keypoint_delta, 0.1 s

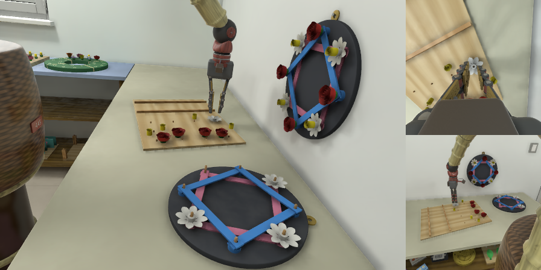R 82 315 935, 0 100 -1, 100 0 -8, 21. Base. Camera 1161, 4 42 90, 100 -10 0

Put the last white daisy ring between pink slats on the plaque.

R500503499 B500500500
